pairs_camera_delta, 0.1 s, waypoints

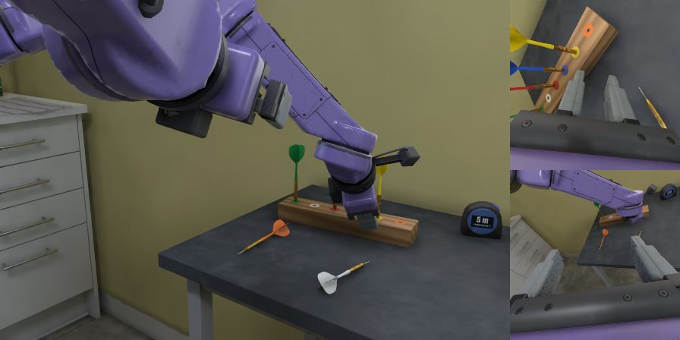R -25 -70 468, 19 4 98, 93 30 -19, 94. L 200 78 866, 33 54 77, -1 82 -57, 30. Camera 384, 0 -96 -27

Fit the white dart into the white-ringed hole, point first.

R: position x=+0 y=+0 z=+0 | L: position x=-3 y=+1 z=-8 rotation rx=+1.8 ry=+7.2 rz=+10.3
